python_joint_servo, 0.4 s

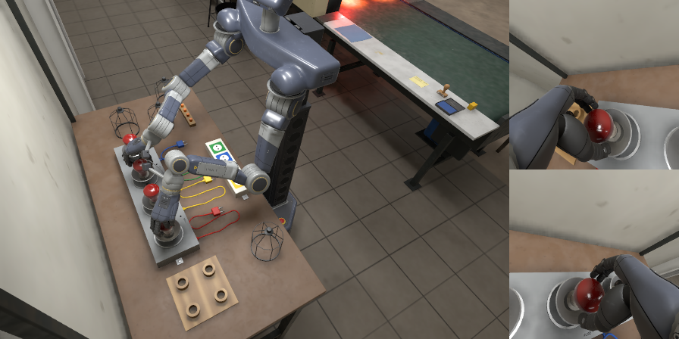R joints -5 59 -60 66 11 -101 87, 575 0 142, 0 0 -100, 81 -58 0, 63, tips 15 8 124, 24 86 126, 6 86 125, -10 41 66, -21 39 60. L joints 27 37 -36 87 -6 -93 48, 575 291 141, 0 0 -100, -75 -67 0, 61, tips 16 -8 125, 24 -85 126, 6 -84 126, -10 -41 64, -21 -39 57. Torso joints 627. Base. Camera 610 877 1117, -34 -52 -78, -88 48 6
right.servo_j([-0.091, 1.021, -1.040, 1.156, 0.186, -1.759, 1.517])
right.gripper.move(0.063)
right.move_thumb(0.015, 0.008, 0.124)
right.move_index(0.024, 0.086, 0.126)
right.move_middle(0.006, 0.086, 0.125)
right.move_ring(-0.010, 0.041, 0.066)
right.move_little(-0.021, 0.039, 0.060)
left.servo_j([0.477, 0.654, -0.637, 1.518, -0.110, -1.620, 0.841])
left.gripper.move(0.061)
left.move_thumb(0.016, -0.008, 0.125)
left.move_index(0.024, -0.085, 0.126)
left.move_middle(0.006, -0.084, 0.126)
left.move_ring(-0.010, -0.041, 0.064)
left.move_little(-0.021, -0.039, 0.057)
torso.move(0.627)
base.move(0.000, 0.000, 0.000)

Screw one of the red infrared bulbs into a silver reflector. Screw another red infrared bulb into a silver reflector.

right.move_thumb(0.014, 0.008, 0.124)
right.move_middle(0.007, 0.086, 0.125)
left.servo_j([0.476, 0.658, -0.638, 1.515, -0.106, -1.622, 0.837])
left.gripper.move(0.058)
left.move_thumb(0.015, -0.011, 0.125)
left.move_index(0.024, -0.083, 0.126)
left.move_middle(0.006, -0.081, 0.126)
left.move_ring(-0.010, -0.041, 0.066)
left.move_little(-0.021, -0.039, 0.060)
